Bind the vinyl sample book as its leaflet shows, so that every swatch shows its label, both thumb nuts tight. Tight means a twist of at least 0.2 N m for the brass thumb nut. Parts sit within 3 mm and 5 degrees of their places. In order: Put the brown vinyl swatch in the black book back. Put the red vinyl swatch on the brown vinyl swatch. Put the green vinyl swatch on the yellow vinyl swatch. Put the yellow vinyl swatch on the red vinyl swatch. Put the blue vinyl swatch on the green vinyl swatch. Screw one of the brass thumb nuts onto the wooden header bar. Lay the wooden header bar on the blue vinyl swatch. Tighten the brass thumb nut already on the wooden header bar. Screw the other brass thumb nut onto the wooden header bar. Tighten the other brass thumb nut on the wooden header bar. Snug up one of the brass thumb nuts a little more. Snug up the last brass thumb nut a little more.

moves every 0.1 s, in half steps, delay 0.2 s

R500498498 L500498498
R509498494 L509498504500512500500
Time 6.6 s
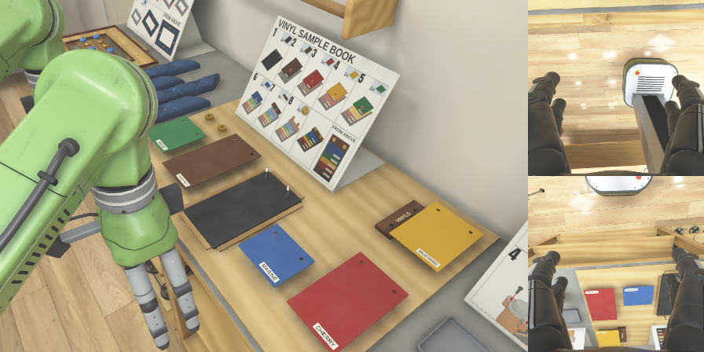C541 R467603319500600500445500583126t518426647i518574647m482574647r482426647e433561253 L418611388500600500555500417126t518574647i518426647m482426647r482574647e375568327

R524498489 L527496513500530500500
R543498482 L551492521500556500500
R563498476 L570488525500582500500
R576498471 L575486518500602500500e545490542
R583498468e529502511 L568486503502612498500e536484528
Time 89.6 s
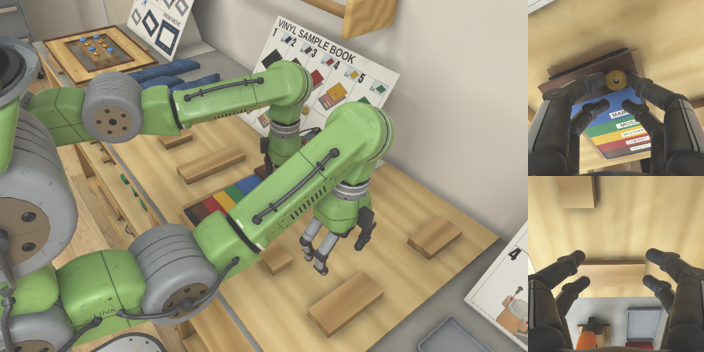C541 R533638360500600500580500561071t518457647i518543647m482543646r482457646e472603322 L511649413500600500524500403020t519518647i518482647m482487646r482513646e436589396

L499498515500594500500t500477490i500529485m500518490r500482490
L501498514500608500500t500478490
L505498515500614500500t500479491i500529486m500516492r500484492e512518510
L509498515500614500500t500480491
L512498512500614500500i500528487m500515492r500485492
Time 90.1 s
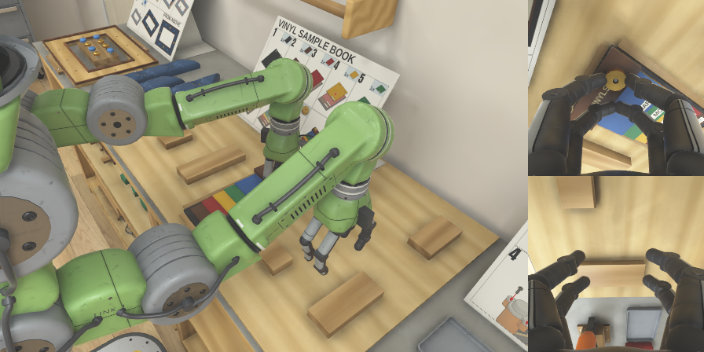C541 R533638360500600500580500561071t518457647i518543647m482543646r482457646e472603322 L512649416500600500455500411017t519516646i518482646m482495642r482505642e437592397

L514498508500614500500t500481491m500515492
L513498506500614498500t499481492i500527488m500514493r500486493
L515498501500614498500
L514498497500616500500
L515498495500616500500
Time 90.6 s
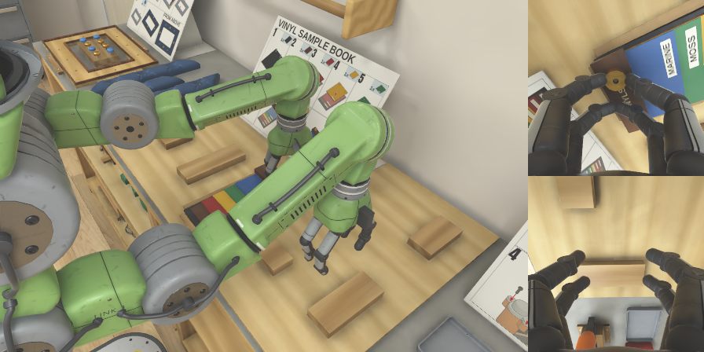C541 R533638360500600500580500561071t518457647i518543647m482543646r482457646e472603322 L515649419500600500400500491018t519516646i518482646m482495642r482505642e441595399

L513498491500614500500t500482492i500526488m500513493r500487493
L510498488500614500500m500512494
L508498486500614500500t500483493i500525489r500488494
L505498485500616500500
L503498481500616498500
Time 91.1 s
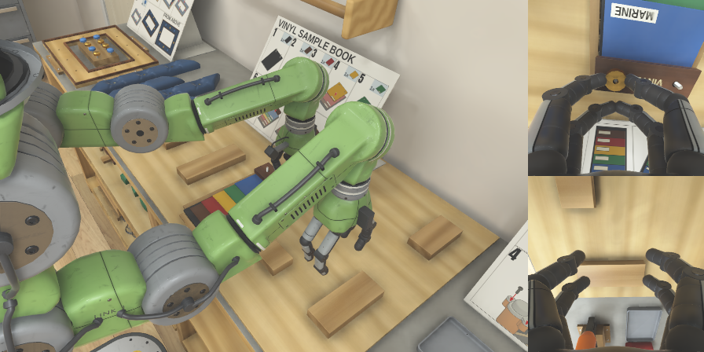C541 R533638360500600500580500561071t518457647i518543647m482543646r482457646e472603322 L520649417499600500450499586018t518516646i518482646m482494642r482505642e445597399

L499498482500614498500
L495500483500614500500
L491500483500614500500
L487498484500614500500i500524490m500511495r500489495
L483498487500614500500
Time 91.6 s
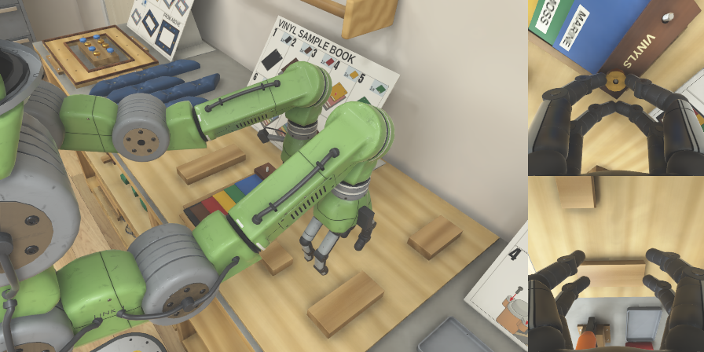C541 R533638360500600500580500561071t518457647i518543647m482543646r482457646e472603322 L520649412500600500548500588018t518516647i518482646m482494642r482505642e445601397

L482498491500616500500
L480500494500614500500
L481500497500614500500t501484494
L480498500500612500500t501484493i499523490m500510495
L482498503500604500500
